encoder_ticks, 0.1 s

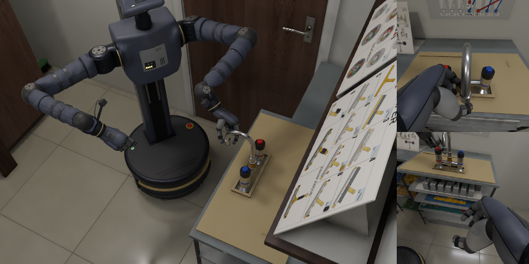R joints 95 80 -90 112 118 -55 7, 458 -252 141, -23 44 -87, 88 47 0, 20, tips 15 22 124, 15 72 125, 6 43 74, -10 41 66, -21 39 59. L joints 110 25 -108 94 58 -81 145, 667 101 167, 49 -30 -82, -52 -85 0, 18, tips 15 -24 124, 15 -70 125, 6 -43 74, -9 -40 66, -22 -39 59. Torso joints 621. Base. Camera 1636 -370 1556, -59 21 -77, 41 91 -7
3127,2960,1027,3327,3394,1426,2129,20,15,22,124,15,72,125,6,43,74,-10,41,66,-21,39,59,3297,2331,818,3123,2704,1131,3696,18,15,-24,124,15,-70,125,6,-43,74,-9,-40,66,-22,-39,59,621,0,0,2048

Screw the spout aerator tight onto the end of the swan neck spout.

3127,2960,1027,3325,3396,1425,2125,20,15,22,124,15,71,125,6,44,74,-10,41,66,-22,40,60,3291,2447,822,3161,2709,1373,3435,12,15,-29,124,15,-66,125,6,-44,74,-9,-40,65,-22,-39,59,621,0,0,2048
